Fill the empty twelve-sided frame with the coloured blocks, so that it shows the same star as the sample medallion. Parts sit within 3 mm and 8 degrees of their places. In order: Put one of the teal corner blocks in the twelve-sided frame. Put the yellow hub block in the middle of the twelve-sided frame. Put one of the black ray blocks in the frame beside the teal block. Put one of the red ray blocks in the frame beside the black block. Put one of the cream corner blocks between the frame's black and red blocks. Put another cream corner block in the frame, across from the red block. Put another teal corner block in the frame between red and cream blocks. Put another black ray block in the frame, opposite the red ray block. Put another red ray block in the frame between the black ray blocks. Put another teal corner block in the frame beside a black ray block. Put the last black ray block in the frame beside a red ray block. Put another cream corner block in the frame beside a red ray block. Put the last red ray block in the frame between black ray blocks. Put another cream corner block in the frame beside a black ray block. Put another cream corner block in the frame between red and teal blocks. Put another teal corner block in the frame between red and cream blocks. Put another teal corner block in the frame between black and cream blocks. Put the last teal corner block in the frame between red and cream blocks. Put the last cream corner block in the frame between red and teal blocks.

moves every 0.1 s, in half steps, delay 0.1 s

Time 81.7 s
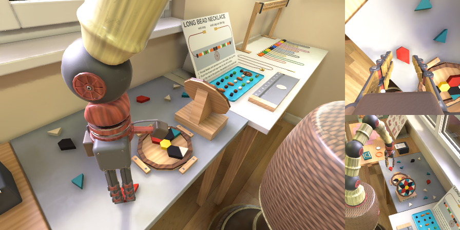C540 R474596300499600500481500598049e536441302

R503508499
R502520501
R502528501
R502528501500498500500
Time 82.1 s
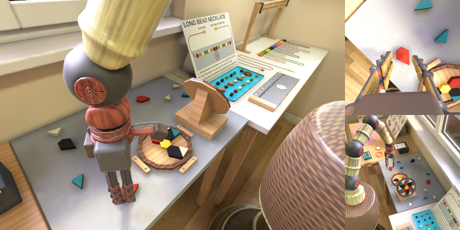C540 R474598300499600500481500598049e535443302

R503522499
R503512499
R503504499
hold
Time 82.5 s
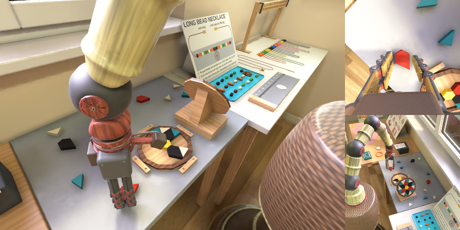C540 R473603300500600500481500598049e532446302

hold
hold
R503496499500500500485
hold
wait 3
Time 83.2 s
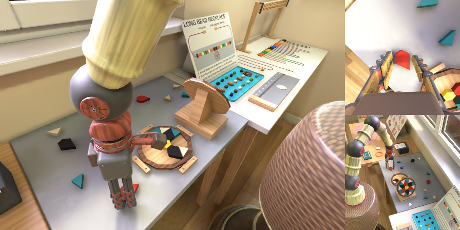C540 R474604300500600500481500598047e532447302

hold
hold
hold
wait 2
R503482499
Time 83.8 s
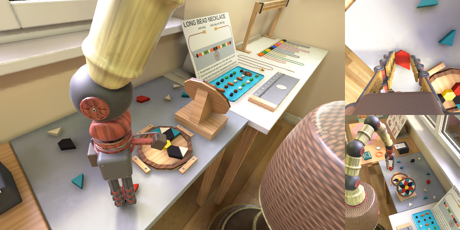C540 R474604300500600500481500598036e532447302

R504470501500502500500
R509462510500504500500
R520468520500508500500
R532474537500512500500
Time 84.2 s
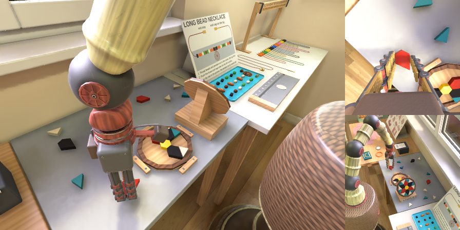C540 R475598302500600500483500598036e535443302

R545482552500516500500
R554488564500520500500
R562494571500520500500
R564498576500522500500
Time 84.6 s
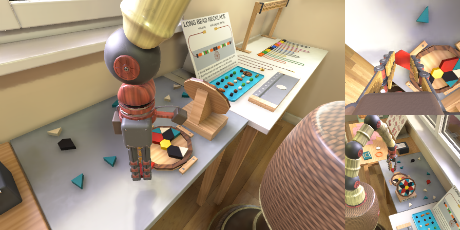C540 R484596314499600500495500600036e541438309

R566500578501522498500
R564500576503522499500
R563500573503522499500
R557500567503520499500
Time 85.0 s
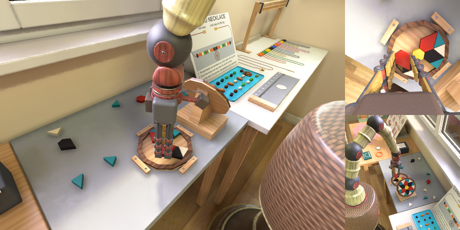C540 R498596330499600500512501599036e547435318

R550500558501518498500
R535498540500514500500
R521498524502510501500
R511498510
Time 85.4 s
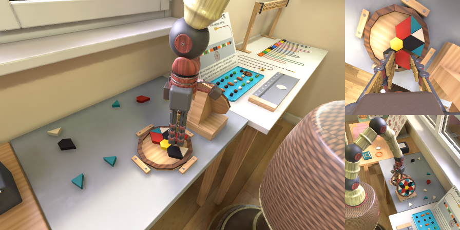C540 R507597341499600499524501597036e551433326

hold
R503496499
hold
R503498499
